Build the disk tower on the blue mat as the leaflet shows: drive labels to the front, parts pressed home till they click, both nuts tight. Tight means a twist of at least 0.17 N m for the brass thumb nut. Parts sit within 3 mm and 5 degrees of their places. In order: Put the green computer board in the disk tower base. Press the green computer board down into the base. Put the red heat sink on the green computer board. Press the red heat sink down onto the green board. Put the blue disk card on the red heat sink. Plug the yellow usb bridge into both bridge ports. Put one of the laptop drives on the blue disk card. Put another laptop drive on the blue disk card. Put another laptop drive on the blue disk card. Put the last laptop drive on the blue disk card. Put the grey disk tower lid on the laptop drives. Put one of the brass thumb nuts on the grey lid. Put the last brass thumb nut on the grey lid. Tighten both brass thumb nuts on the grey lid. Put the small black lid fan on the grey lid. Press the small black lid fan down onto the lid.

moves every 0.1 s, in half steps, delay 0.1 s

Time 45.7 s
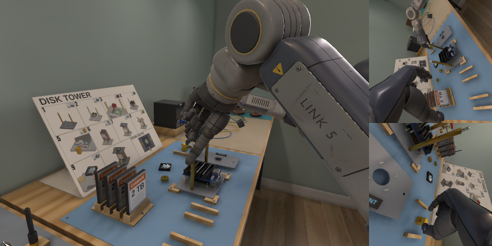C515 R509574454456582536436499423019t515523624i515570626m506544574r490540566l479539560e616547433 L504536345454588507486500401082t515502624i524405625m506405625r490460566l479460559e552542270

hold
hold
R502498500
hold
L502500502
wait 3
R495512507502500502500
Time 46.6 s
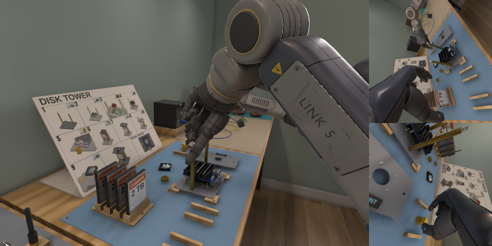C515 R509574454456582536436499423019t515523624i515570626m506544574r490540566l479539560e616547433 L504536345454589506486500401082t515502624i524405625m506405625r490460566l479460559e551542270

R486524515
R484528515
R486526513500502500500
R488526512
R490522510
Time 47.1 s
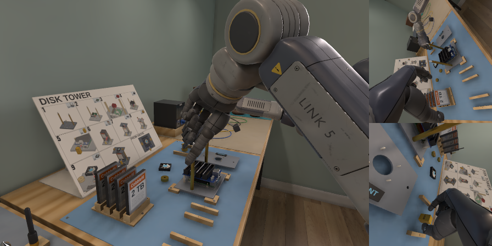C515 R505581458456582537435500424019t515523624i515570626m506544574r490540566l479539560e613545434 L504536345454589506486500401082t515502624i524405625m506405625r490460566l479460559e551542270

R495512505
hold
hold
Rt500504500i499495500
Rt500505500i500494500
Rt500505500i500493500 L502498500
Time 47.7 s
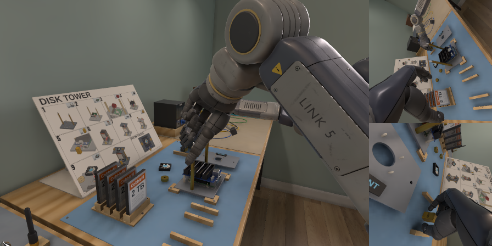C515 R504583459456582537435500424018t515524624i515569626m506544574r490540566l479539560e612544434 L504536345454588506486500401082t515502624i524405625m506405625r490460566l479460559e551542270

Rt500505500i501493500
Rt500504500i501493500
Rt500504500i501493500
Rt500503499i500495498
Rt501510497i502489496m500500498r500500498l500500498
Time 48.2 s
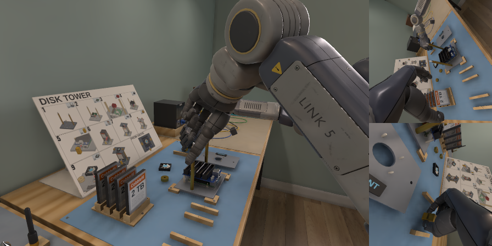C515 R504583459456582537435500424007t515530625i516560627m506544574r490540566l479539560e612544434 L504536345454589506486500401082t515502624i524405625m506405625r490460566l479460559e551542270

Rt502517494i503483493m500500497r500500497
Rt502520494i503482493m500500497l501500497
Rt502519494i503481493m500500497r500500497
Rm500500497r500500497l501500497
Rm500500497r500500497
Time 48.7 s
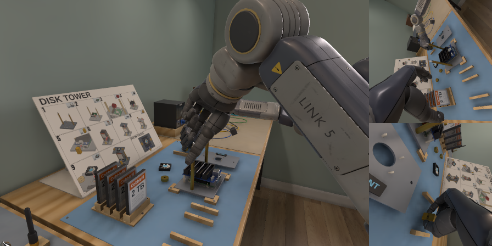C515 R504583459456582537435500424005t515531624i516559626m507544571r490540563l479539557e612544434 L504536345454588506486500401082t515502624i524405625m506405625r490460566l479460559e551542270

Rm500500497r500500497l500500498
Ri502481492m500500497r500500497l500500498
R504498497
R510486488m500500497r499501498l500501498e509502505
R520476476500498500500
